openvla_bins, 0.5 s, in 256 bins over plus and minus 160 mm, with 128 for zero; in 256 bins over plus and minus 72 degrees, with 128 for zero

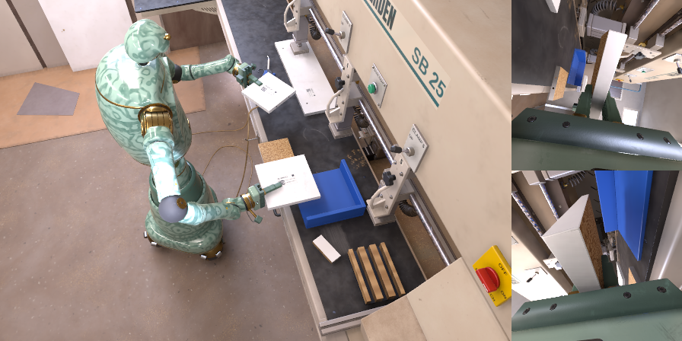R 89 66 1620, 89 -39 23, 4 58 82, 18. L 17 -390 1889, 67 59 -44, -4 -57 -82, 18. Base. Camera 2379, -4 -58 -82

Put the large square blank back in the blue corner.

129 142 148 128 128 128 0 129 142 148 128 128 128 1 128 128 128
